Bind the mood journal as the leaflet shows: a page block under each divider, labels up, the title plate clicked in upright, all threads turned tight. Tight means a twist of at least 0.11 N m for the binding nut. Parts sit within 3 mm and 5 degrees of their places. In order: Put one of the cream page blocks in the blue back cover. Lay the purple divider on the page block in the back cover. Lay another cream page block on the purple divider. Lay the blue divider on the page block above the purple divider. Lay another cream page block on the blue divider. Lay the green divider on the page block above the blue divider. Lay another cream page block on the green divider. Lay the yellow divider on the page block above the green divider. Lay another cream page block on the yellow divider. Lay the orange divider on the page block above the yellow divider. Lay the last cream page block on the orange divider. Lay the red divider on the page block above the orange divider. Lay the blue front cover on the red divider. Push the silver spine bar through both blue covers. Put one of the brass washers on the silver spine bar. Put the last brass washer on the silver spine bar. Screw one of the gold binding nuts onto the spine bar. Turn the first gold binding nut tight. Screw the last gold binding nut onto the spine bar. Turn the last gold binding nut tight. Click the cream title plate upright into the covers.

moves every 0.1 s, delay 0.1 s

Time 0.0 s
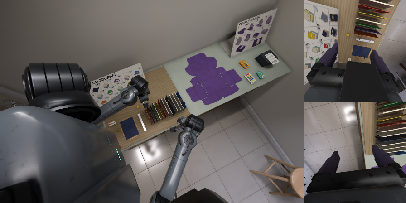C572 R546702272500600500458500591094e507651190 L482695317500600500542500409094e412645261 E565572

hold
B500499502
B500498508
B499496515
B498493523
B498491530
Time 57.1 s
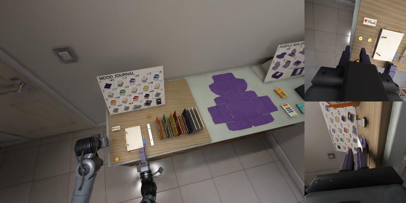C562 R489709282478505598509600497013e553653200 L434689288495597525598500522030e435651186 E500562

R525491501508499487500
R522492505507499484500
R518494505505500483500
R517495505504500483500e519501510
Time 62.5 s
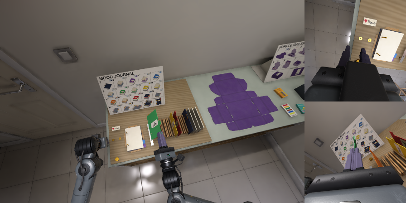C562 R512670297478501598580557517000e594650211 L434690288495597525598500522030e435651186 E500562

R482518494495500517500
R482518494495500517500
R482517494495501516500
R482517494495501516500
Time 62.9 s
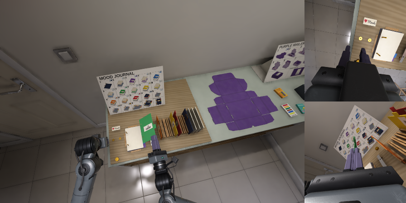C562 R504678294479503598563577512000e584652207 L434690288495597525598500522030e435651186 E500562

R483518494496500517500
R483518494496500517500
R482518494495500516500
R482518494495500516500
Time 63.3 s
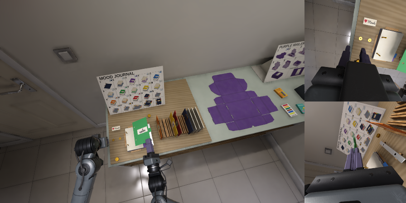C562 R497685292479503598544590506000e577653205 L434690288495597525598500522030e435651186 E500562

R482518494495501517500
R482518494495501517500
R484520494496500515500
R487521495497500512500
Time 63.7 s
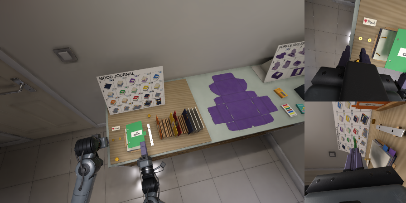C562 R489693289478505597519598499000e566654201 L434690288495597525598500522030e435651186 E500562

R493520498498500507500
R497517500
R500510500
R501503500
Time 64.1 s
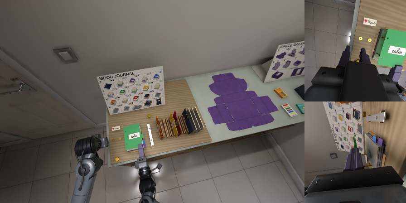C562 R485702288478505597507600496000e557653200 L434690288495597525598500522030e435651186 E500562

hold
hold
R500504501
R501508501
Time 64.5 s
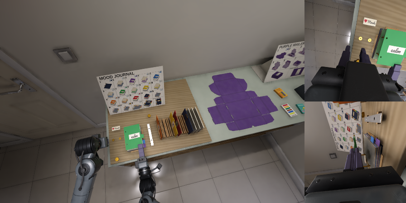C562 R485703288478505597508600496000e557653200 L434690288495597525598500522030e435651186 E500562

R501510501
R501512500
R500513500
R499511500
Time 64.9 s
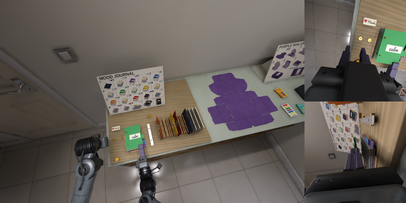C562 R486707288478505597508600496000e554653201 L434690288495597525598500522030e435651186 E500562

R500506500
hold
hold
R500501500500500500513
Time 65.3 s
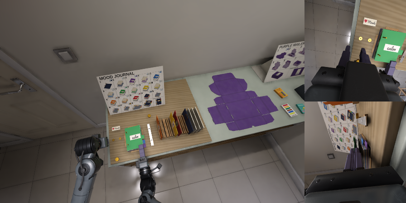C562 R486710288478505597508600496000e551652202 L434690288495597525598500522030e435651186 E500562

hold
hold
hold
hold
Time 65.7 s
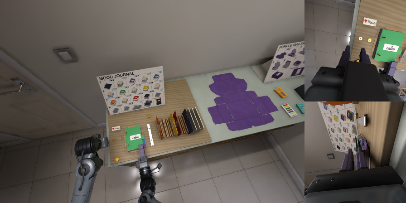C562 R486710288478505597508600496013e550652202 L434690288495597525598500522030e435651186 E500562

hold
R501499496
R502499489
R507498484501500499500
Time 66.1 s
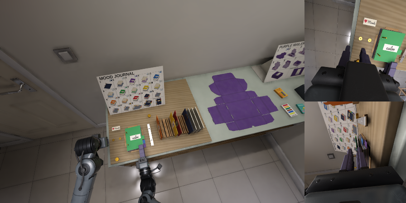C562 R486710287478505597508600496013e551652201 L434690288495597525598500522030e435651186 E500562

R514496484503500496500
R523493491505500492500
R531491500506500488500
R535492506506500485500
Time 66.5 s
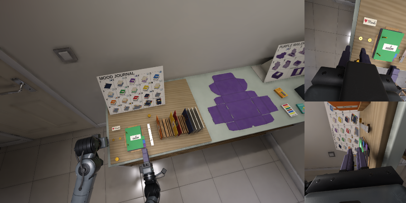C562 R494708282478502598516599501013e558653198 L434690288495597525598500522030e435651186 E500562

R536494509505500483500e536501510
R535495509505500483500
R535495509504500483500
R535496509504500483500
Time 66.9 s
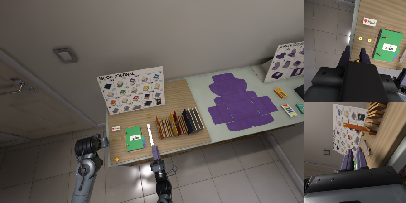C562 R510705285478500598541591509013e574653201 L434690288495597525598500522030e435651186 E500562

R535496509504500483500
R534496509504500483500
R534495509504500483500
R535495510504500483500
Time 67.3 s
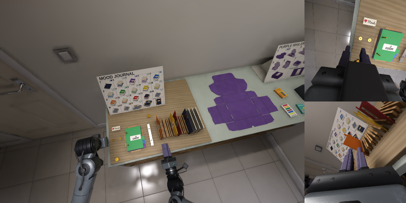C562 R527703290478501598566574514013e591650205 L434690288495597525598500522030e435651186 E500562

R535495509504500483500
R535495509504500483500
R535496509504500483500
R535496509504500483500
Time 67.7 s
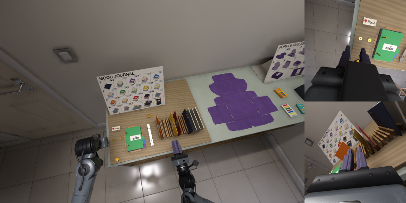C562 R541701294478500598581556518013e601647207 L434690288495597525598500522030e435651186 E500562

R535495509504500483500e524488510
R534495509504500483500
R535495509504500483500
R534496508504500483500
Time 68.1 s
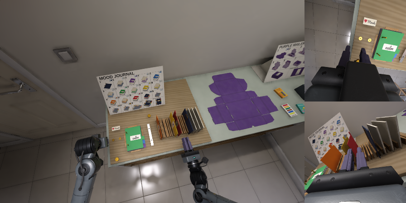C562 R556699298478500598593531521013e611641211 L434689288495597525598500522030e435651186 E500562

R534496509504500483500
R531496511504500484500
R525496514503500487500
R515498517502500491500
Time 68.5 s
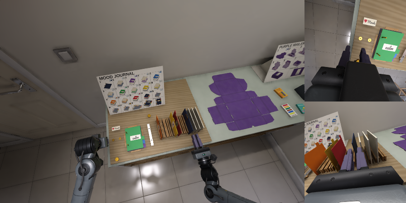C562 R572697303478500598597504522013e620635214 L434690288495597525598500522030e435651186 E500562

R504499519
R497500519
R495500517
R497500511
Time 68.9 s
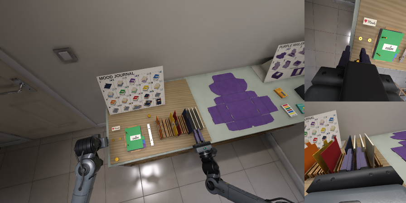C562 R572697311478500598598500522013e619635217 L434689288495597525598500522030e435651186 E500562

R499500505
hold
hold
R500500500500500500487
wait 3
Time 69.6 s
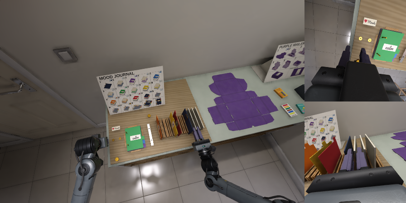C562 R572697313478500598598500522013e618636218 L434689288495597525598500522030e435651186 E500562

hold
hold
R500499500
R500492499
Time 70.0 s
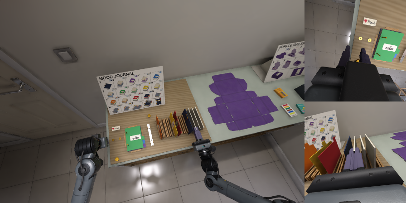C562 R572696313478500598598500522003e619636218 L434689288495597525598500522030e435651186 E500562

R500483500
R500471500
R499460500
R500453500e526472503
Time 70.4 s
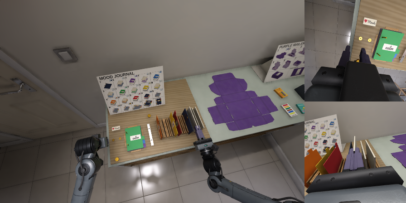C562 R571687313478500598598500522003e624631218 L434689288495597525598500522030e435651186 E500562

R499451500
R494453499500500503500
R487460497499500507500
R476478494498500511500
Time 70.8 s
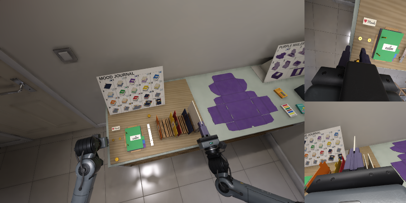C562 R570666312478500598598504522003e634620218 L434690288495597525598500522030e435651186 E500562

R468496492497500515500
R464505491497500517500
R464506492497500517500
R465507492497500517500
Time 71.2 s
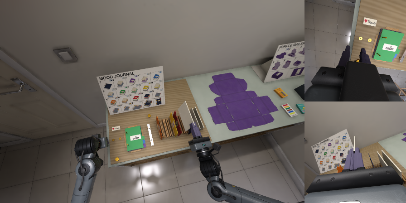C562 R556664308478500598594527521003e630624218 L434690288495597525598500522030e435651186 E500562

R465507491496500517500e477522500
R464506491496499517500
R465506491497499517500
R465506491496500517500
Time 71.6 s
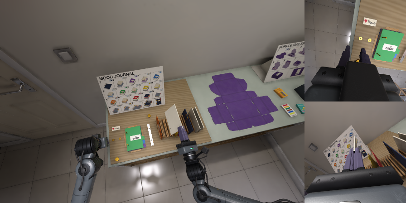C562 R540667305478500597584551519003e620635217 L434690288495597525598500522030e435651186 E500562

R464506491496500517500
R465507491496500517500
R466508491496500517500
R466512491496500517500
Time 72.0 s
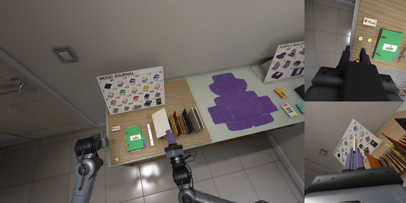C562 R524670300478500598567573515003e607643214 L434690288495597525598500522030e435651186 E500562

R465516490496500516500e466515495
R465521489495500516500
R466524489494500516500
R467526488494500517500
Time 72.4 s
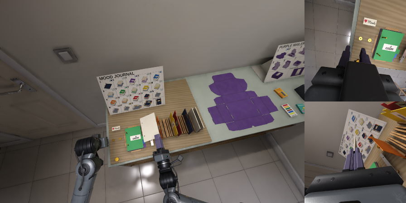C562 R509678296478502598546588509003e592650211 L434690288495597525598500522030e435651186 E500562

R467526489495501517500
R466526489495501516500
R467526489494500516500
R471527490495500514500
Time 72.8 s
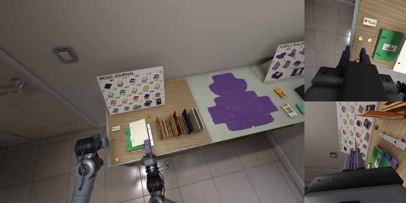C562 R492691290478504598519598500003e570654204 L434690288495597525598500522030e435651186 E500562

R476527491496500511500
R486524495497500507500
R496518499
R501510500
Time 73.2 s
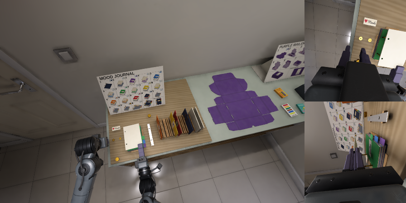C562 R485701288478506597508600496003e559654202 L434690288495597525598500522030e435651186 E500562

hold
hold
hold
R501503501501500500500
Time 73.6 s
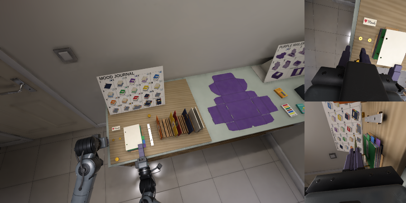C562 R486702288478506597508600496003e558653202 L434690288495597525598500522030e435651186 E500562

R501507502
R500510502501501500500
R500513501
R500513500
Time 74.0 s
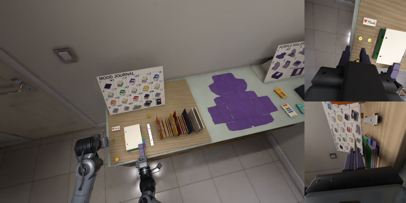C562 R486706288478504598508600498003e554653203 L434690288495597525598500522030e435651186 E500562

R500510500
R500506500
hold
hold
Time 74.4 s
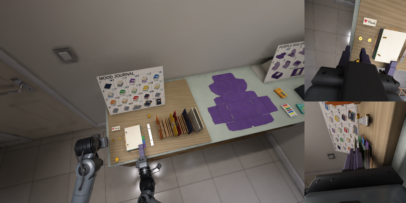C562 R486709288479505598508600497003e550652203 L434690288495597525598500522030e435651186 E500562

hold
R500500500500500501510
hold
R500500500500500500500
hold
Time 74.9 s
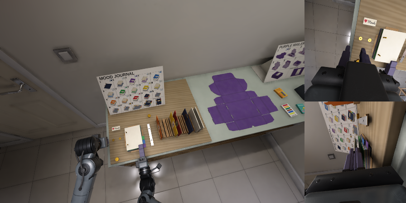C562 R486709288479505598507600497003e550652203 L434690288495597525598500522030e435651186 E500562

hold
hold
R501500496
R503500489
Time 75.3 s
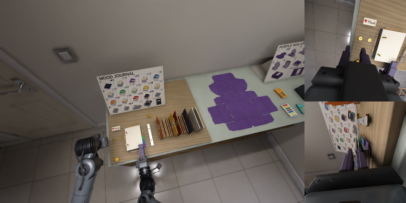C562 R486709288479505598508600497013e550652203 L434690288495597525598500522030e435651186 E500562

R508498484501500499500
R514496484503500496500
R521494490505499492500
R526492499506499488500
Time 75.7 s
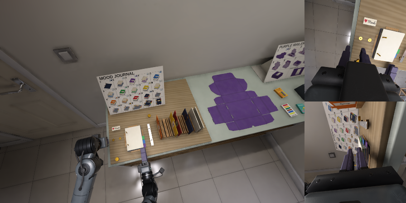C562 R490708282478503598512599500013e554653200 L434690288495597525598500522030e435651186 E500562

R528492504506500484500e532503508
R525494506505500483500e529502510
R523495507504500483500
R521496506504500483500
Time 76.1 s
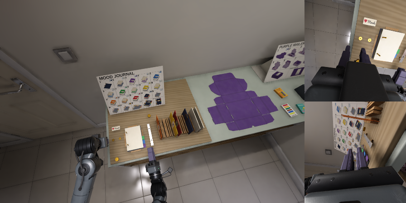C562 R502705284478500598535593508013e568654202 L434689288495597525598500522030e435651186 E500562

R522496506504500483500e521498500
R521495506504500483500e521497498
R522495506504500483500
R521496506504500483500
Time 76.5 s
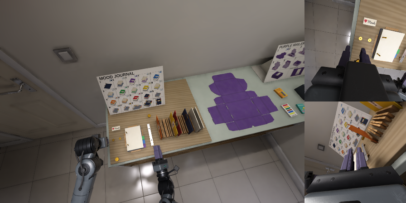C562 R512703286478500598559580513013e578653203 L434690288495597525598500522030e435651186 E500562

R522496507504500483500
R522496506504500483500
R522496506504500483500
R522495506504500483500
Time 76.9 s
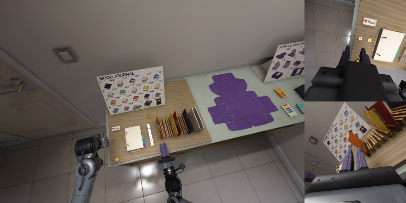C562 R521701289478500598577561517013e587651206 L434690288495597525598500522030e435651186 E500562

R521495506504500483500e519494500
R521496506504500483500e518494498
R522496505504500483500
R522495506504500483500
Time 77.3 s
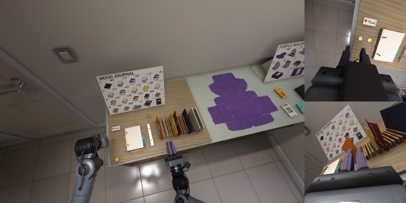C562 R531699292478500598591537520013e596649207 L434689288495597525598500522030e435651186 E500562

R522496507504500483500
R521496506504500483500
R519496508503500484500
R515496512503500487500
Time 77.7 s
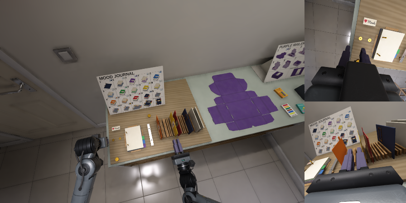C562 R540697295478500598597511522013e603646209 L434689288495597525598500522030e435651186 E500562

R508498516502500492500
R500499519501500496500
R497500518
R497500516
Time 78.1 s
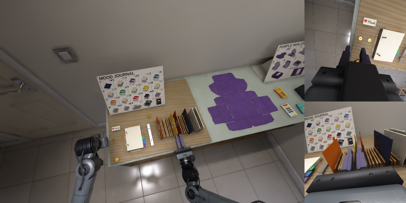C562 R543696302478500598598500522013e606644213 L434689288495597525598500522030e435651186 E500562

R497500512
hold
hold
hold
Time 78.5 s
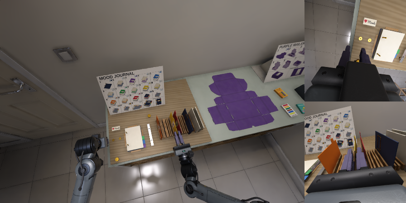C562 R542696306478500598598500522013e604645216 L434689288495597525598500522030e435651186 E500562

hold
R500500500500500500487
hold
hold
hold
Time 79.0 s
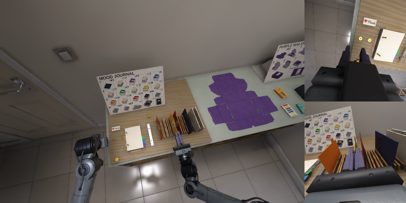C562 R542696306478500598598500522001e604645216 L434689288495597525598500522030e435651186 E500562

R500498500
R500491500
R500482500
R500468500
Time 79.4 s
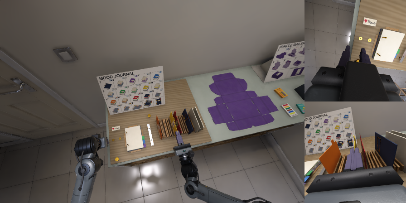C562 R542694306478500598598500522000e606644216 L434689288495597525598500522030e435651186 E500562

R500457500
R500450501
R499449500500500501500e522483506
R493455498499500505500
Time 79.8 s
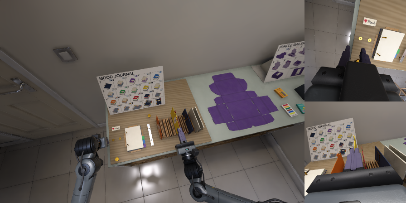C562 R542674306478500598598500522000e615638216 L434689288495597525598500522030e435651186 E500562

R487465497499500510500
R480483495498500514500
R477498493497500517500
R475504493496500518500
